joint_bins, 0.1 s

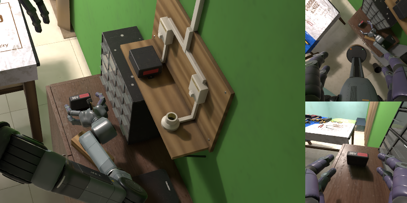R joints 27 51 -71 96 28 -1 102, 655 -86 101, 58 66 -47, 78 -61 10, 122, tips 22 -71 176, 22 70 176, -22 70 176, -22 -70 176. L joints 150 31 -116 92 -41 99 -37, 452 27 725, 0 0 -100, 0 -100 0, 151, tips 22 88 176, 22 -88 176, -22 -88 176, -22 88 176. Torso joints 822. Camera -441 -709 1748, 60 18 -78, 40 -91 10

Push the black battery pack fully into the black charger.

120 124 135 124 129 135 129 206 128 128 128 128 128 128 128 128 128 128 128 128 128 128 128 128 128 128 128 255 128 128 128 128 128 128 128 128 128 128 128 128 128
